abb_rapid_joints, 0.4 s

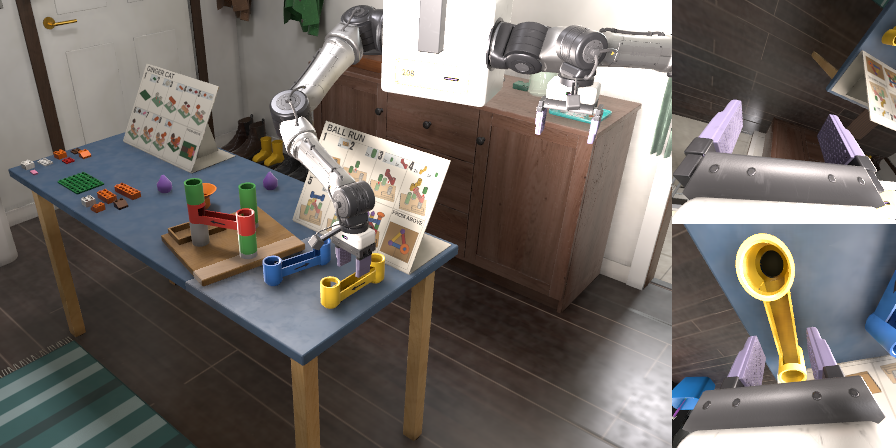R joints 67 8 -95 68 72 -74 82, 550 12 79, 0 0 -100, -31 -95 0, 53. L joints 136 83 -122 127 103 -99 43, 354 405 420, 0 0 -100, 0 -100 0, 94. Torso joints 440. Base. Camera 1674 603 915, -76 -43 -50, -49 87 -1
T_ROB_R: MoveAbsJ [67.3,7.6,-95.4,67.5,71.8,-74.1,81.9], vmax, fine, tool0;
T_ROB_R: g_MoveTo 52.9;
T_ROB_L: MoveAbsJ [136.4,83.3,-121.6,127.2,102.8,-98.6,43.5], vmax, fine, tool0;
T_ROB_L: g_MoveTo 94.0;
Set_torso [440.1];
Set_base [0.0,0.0,0.0];

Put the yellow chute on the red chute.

T_ROB_R: MoveAbsJ [63.3,5.2,-95.9,60.6,69.9,-70.4,78.6], vmax, fine, tool0;
T_ROB_R: g_MoveTo 23.9;
T_ROB_L: MoveAbsJ [136.3,83.3,-121.6,127.2,102.8,-98.5,43.5], vmax, fine, tool0;
